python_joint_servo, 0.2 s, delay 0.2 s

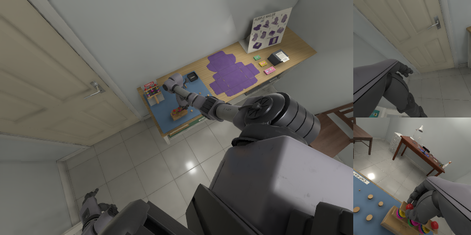R joints 16 18 58 30 -111 -160, 338 -412 985, 0 0 -100, -87 49 0, 13, tips 15 32 124, 22 60 126, 5 60 125, -11 40 66, -27 37 59. L joints -14 6 128 4 -77 4, 390 290 1165, 0 0 -100, -100 0 0, 96, tips 15 12 123, 26 -105 124, 5 -106 125, -16 -106 122, -40 -102 103. Torso joints 776. Base. Camera 187 -45 1861, 16 -27 -95, -86 -51 0
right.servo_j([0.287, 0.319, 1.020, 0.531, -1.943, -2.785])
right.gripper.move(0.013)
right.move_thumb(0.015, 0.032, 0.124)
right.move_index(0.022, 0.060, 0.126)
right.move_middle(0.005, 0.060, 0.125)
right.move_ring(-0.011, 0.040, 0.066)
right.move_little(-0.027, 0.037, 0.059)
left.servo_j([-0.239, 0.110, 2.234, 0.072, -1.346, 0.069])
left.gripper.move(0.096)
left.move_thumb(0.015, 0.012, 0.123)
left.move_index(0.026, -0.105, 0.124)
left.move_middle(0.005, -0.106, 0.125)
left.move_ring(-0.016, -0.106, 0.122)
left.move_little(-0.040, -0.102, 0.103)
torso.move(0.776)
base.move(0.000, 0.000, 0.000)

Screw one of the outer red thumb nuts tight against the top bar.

right.servo_j([0.139, 0.488, 1.177, 1.043, -1.702, -2.128])
right.gripper.move(0.000)
right.move_thumb(0.016, 0.046, 0.120)
right.move_index(0.021, 0.052, 0.123)
right.move_middle(0.005, 0.054, 0.123)
right.move_ring(-0.011, 0.040, 0.061)
right.move_little(-0.027, 0.037, 0.056)
